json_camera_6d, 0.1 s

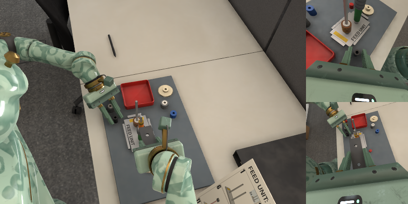R -7 110 744, -22 -15 97, 96 -21 18, 35. L -132 56 978, 46 85 27, -75 53 -40, 29. Camera 866, 3 -58 -81
{"right": {"position": [-0.007, 0.110, 0.744], "rotation": [-0.172, -0.967, -0.186, 0.961, -0.206, 0.184], "gripper": 0.035}, "left": {"position": [-0.132, 0.056, 0.978], "rotation": [0.483, 0.019, -0.876, -0.748, 0.529, -0.400], "gripper": 0.029}}

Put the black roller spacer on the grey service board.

{"right": {"position": [-0.007, 0.110, 0.744], "rotation": [-0.172, -0.967, -0.186, 0.961, -0.207, 0.184], "gripper": 0.000}, "left": {"position": [-0.132, 0.056, 0.977], "rotation": [0.483, 0.020, -0.875, -0.748, 0.529, -0.400], "gripper": 0.029}}
